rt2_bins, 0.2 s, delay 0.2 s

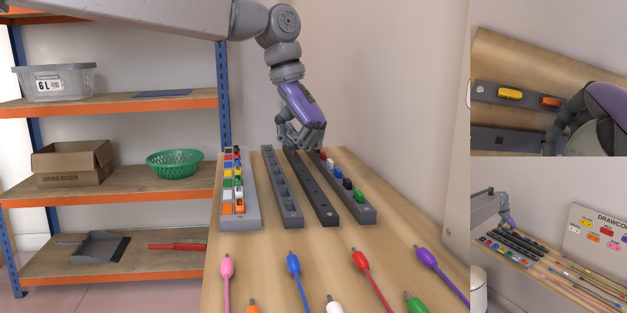R 691 446 20, -39 8 -92, 88 -25 -39, 0, tips 17 40 104, 20 52 102, 7 34 77, -8 29 69, -17 31 62. Base. Camera 740 -242 212, -22 94 -28, 98 21 -5

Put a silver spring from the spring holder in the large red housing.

0 126 128 133 128 128 128 254 128 128 128 128 128 128 128 128 128 128 128 128 128 128 128 128 128 128
